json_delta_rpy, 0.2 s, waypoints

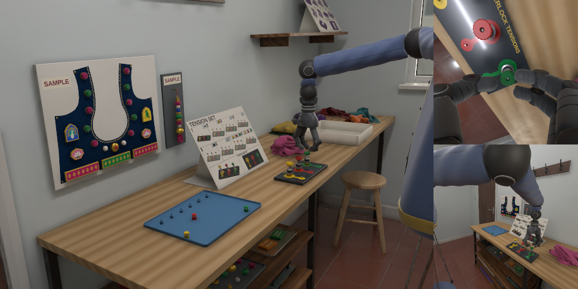R 728 -634 86, 0 0 -100, 89 -46 0, 25, tips 0 -24 157, 15 22 159, -15 23 160. Camera 3 915 581, 61 -75 -26, -78 -62 -4

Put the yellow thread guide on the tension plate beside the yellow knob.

{"arm": {"position": {"x": 0.5, "y": 20.9, "z": 14.5}, "rotation": {"roll": 0.0, "pitch": 0.1, "yaw": 3.6}, "grip": 0.18, "thumb": {"thumb_x": 0.0, "thumb_y": -0.5, "thumb_z": 1.0}, "index": {"index_x": 0.0, "index_y": 1.5, "index_z": 1.0}, "middle": {"middle_x": 0.0, "middle_y": -0.1, "middle_z": -0.5}}}
